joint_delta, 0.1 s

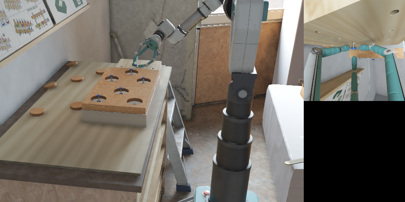R joints 73 88 -116 90 -1 51 -7, 482 -373 63, 40 81 -43, -67 58 47, 28, tips 0 -20 199, 18 11 200, -18 10 200. Torso joints 384. Base. Camera 169 1370 690, 12 -90 -43, -99 -14 1

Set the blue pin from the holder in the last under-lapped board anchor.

R515509511508445488536499t500500500i500500500m500500500 B500500500
